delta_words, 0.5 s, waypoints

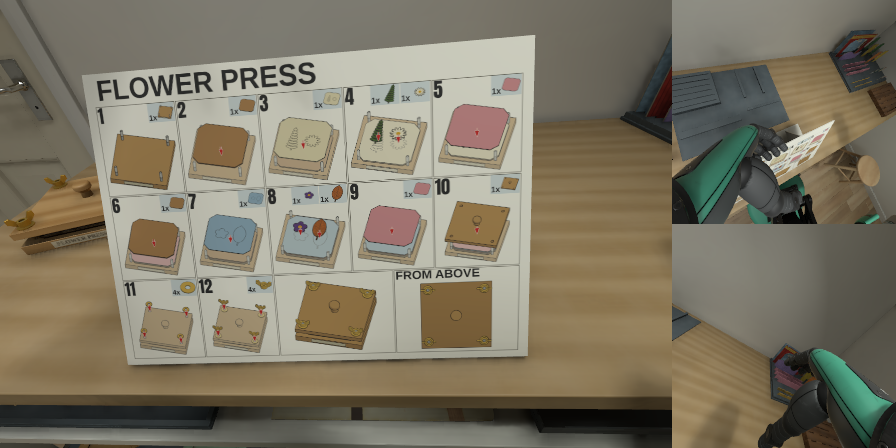R 409 -26 122, 11 90 41, 23 -43 88, 96, tips 15 -12 123, 21 106 124, 4 106 125, -13 107 122, -28 104 102. L -73 -74 299, 55 57 -62, -23 -61 -76, 59, tips 15 -10 124, 21 -84 125, 4 -84 125, -13 -85 121, -27 -87 109. Base. Head 15 20. Camera 312, -5 61 79, 100 8 0

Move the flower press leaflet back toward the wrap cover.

done
